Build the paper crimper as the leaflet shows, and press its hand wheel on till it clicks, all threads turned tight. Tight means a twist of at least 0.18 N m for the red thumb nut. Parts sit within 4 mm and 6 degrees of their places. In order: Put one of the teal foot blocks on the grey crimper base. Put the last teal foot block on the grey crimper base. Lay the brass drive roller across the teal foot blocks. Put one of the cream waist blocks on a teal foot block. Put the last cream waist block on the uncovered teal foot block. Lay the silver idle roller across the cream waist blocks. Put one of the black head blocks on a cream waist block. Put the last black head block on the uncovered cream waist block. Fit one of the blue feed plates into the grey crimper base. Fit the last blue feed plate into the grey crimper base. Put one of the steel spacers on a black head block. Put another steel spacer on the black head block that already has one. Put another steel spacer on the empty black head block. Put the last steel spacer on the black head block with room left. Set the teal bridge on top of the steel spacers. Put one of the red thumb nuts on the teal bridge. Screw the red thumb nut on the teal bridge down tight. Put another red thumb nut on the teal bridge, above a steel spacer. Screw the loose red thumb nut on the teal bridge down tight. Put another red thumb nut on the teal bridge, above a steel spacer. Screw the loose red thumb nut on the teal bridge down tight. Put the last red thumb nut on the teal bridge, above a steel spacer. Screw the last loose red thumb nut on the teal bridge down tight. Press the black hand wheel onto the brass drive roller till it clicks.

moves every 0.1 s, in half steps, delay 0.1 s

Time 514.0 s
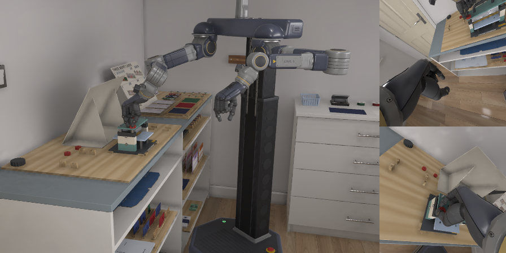C516 R442606638499600500410499544010t520530622i517566627m506544570r490541564l479539557e462554705 L534589602500600500596500530012t515472624i515434625m506456574r490460566l478461559e638537616

Rt498499501i499501500m500500502l500500502
R499500503500496500500t501504500i500497500
R503498503501480497500t502505500
R506498506501460497500t501503500
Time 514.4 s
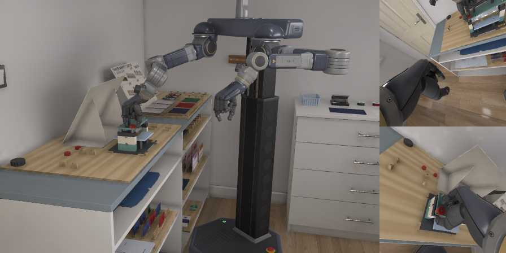C516 R442606639499600500410499543023t514520624i514573627m506543574r490541566l479539560e462555706 L534589603500600500596500529012t515472624i515434626m506456574r490460566l478461559e637537616

R502498508500448500500
R500498506500442500500t500501500e468500552
R499498504499440498500i500499500
R501498504499444498500
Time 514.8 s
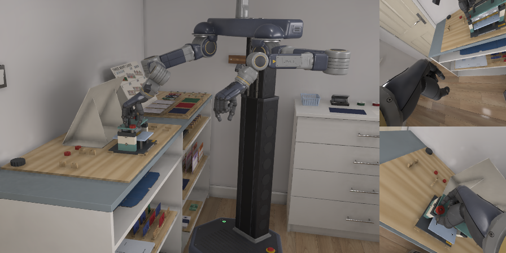C516 R442606640500600501400499508019t515523624i514572627m506543574r490541566l479539560e456555715 L534589603500600500596500529012t515472624i515434625m506456574r490460566l478461559e637537616

R503498501498464501500
hold
hold
hold
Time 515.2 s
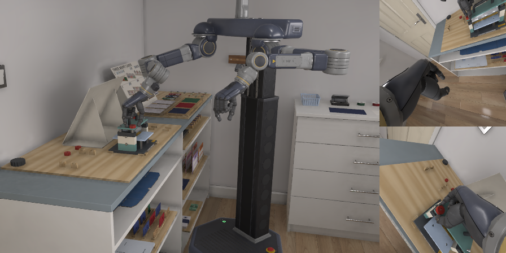C516 R442606640500600500402500480018t515523624i514571627m506543574r490541566l479539560e452556722 L534588603500600500596500529012t515472624i515434625m506456574r490460566l478461559e637537616

R499500504
R498500507t500502500i501491500
Rt500510500i501490500
Ri501490500
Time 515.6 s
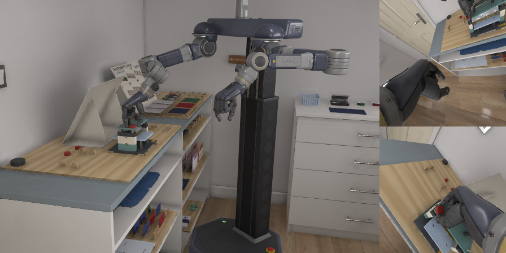C516 R442606640500600500402500480017t515524624i514570627m506543574r490541566l479539560e452556723 L534589602500600500596500530012t515472624i515434625m506456574r490460566l478461559e637537616

Ri500495500
Rt501508497i502483495m500500499r500500499l500500499
Rt502519493i505471488m500500497r500500497l501500497
R499500503500502500500t503526489i507465483
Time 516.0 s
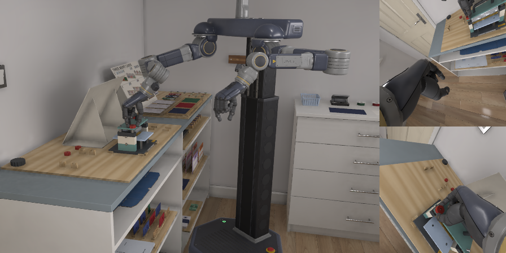C516 R442606640500600500402500480010t515528625i515565628m506543574r490541566l478539560e452556723 L534589602500600500596500529012t515472624i515434626m506456574r490460566l478461559e637537616

R503500501500514500500t503529489m500500497r500500497l501501497e505494484
R505498503500528500500t503532488i503466484m500500497r500500497l501500497
R505498503500534500500i505467485m500500497l501500498
R505498503500534500500i506466484m500500497r500500497l500500498
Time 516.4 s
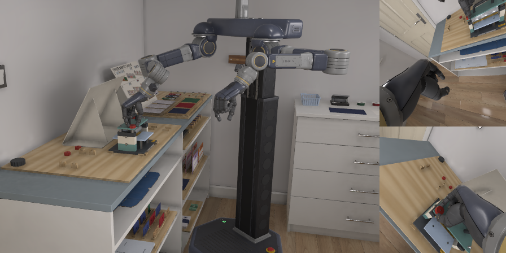C516 R442606640499600500400499491010t515527624i516561626m506543570r490541562l479539556e453555720 L534589602501600500596500529012t515472624i515434625m506456574r490460566l478461559e637537616

R503498503500534500500
R503500503499536498500t508531488m500500497r500501497l500500498
R504498505499536498500
R506498505500536500500t511531488m500500497r500501498l500501498e520494469
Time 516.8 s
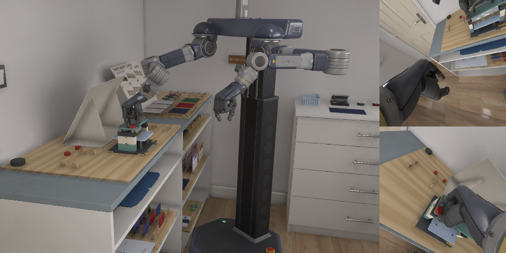C516 R442606640500600500402500517009t510528624i517561627m507544567r490541559l479539554e457556713 L534589602500600500596500530012t515472624i515434625m506456574r490460566l478461559e637537616

R506498505500536500500
R506498505500534500500t515530489i505467484m500501498r499501499
R506498506502522499500
Rt518529490i504470486m500501498r499501499l500501499
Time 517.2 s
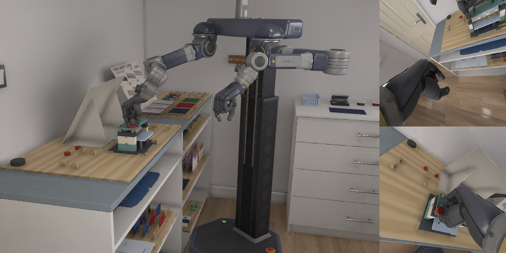C516 R441606640499600500408499539008t506529623i517560627m507544564r490541557l479540552e461555707 L534589602501600500596500529012t515472624i515434626m506456574r490460566l478461559e637537616

Rt519528490i504471487r500501499
Rt519527490i504472487
Rt517527490i504472488
R501498504500500500500i504473488
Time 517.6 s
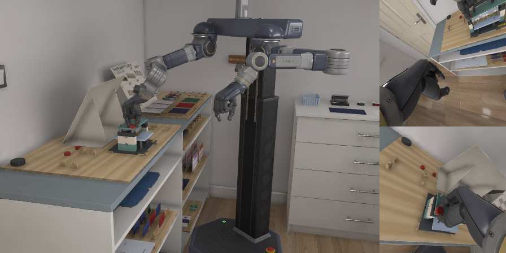C516 R441606640499600501410499544010t510528624i516560627m507545562r490543556l478541551e462555706 L534589602500600500596500529012t515472624i515434626m506456574r490460566l478461559e637537616

R501498502t515527490
hold
hold
R501500502500500500500
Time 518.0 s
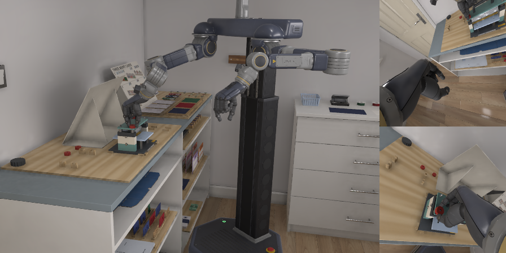C516 R442606640499600501410499544010t512527624i517560627m507545562r490543556l478541551e462555706 L534588603500600500596500529012t515472624i515434626m506456574r490460566l478461559e637537616

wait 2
Rt515528490
Rt513526491i503474489
Rt507513497i501487496
Rt499500500i500501500
Rt499499500i500502500
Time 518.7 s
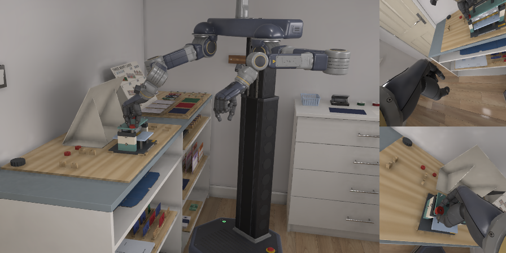C516 R442606640499600501410499543011t513526624i517561627m507545562r490543556l478541551e462555706 L534589602500600500596500529012t515472624i515434625m506456574r490460566l478461559e637537616

Rt500497500i500502500
R499498504t501496500i500503500
Rt502493500i499510499m500499503r500499502l500499501
Rt502497500i498509499m500499506r500499504l500499503
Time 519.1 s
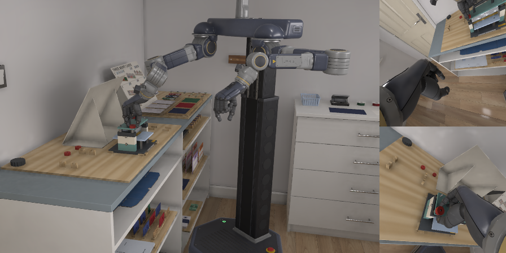C516 R441606640499600501410499544017t513523624i517564627m507545562r490543556l478541551e462555706 L534589602500600500596500530012t515472624i515434625m506456574r490460566l478461559e637537616

Rt502502500i499504499r500497505l501497504
Rt501504500i499499499m500500506r500499506l501499505
Rm500500506
Rr500500504l501500503
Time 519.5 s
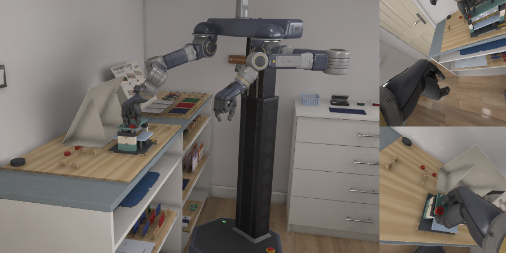C516 R441606640499600501410499544019t514522624i516571626m507544569r490540561l479539555e462555706 L534589602500600500596500529012t515472624i515434626m506456574r490460566l478461559e637537616

Rl500500502
Rm500500502r500500502l500500502
hold
Rr500500501
R503500503497488499500
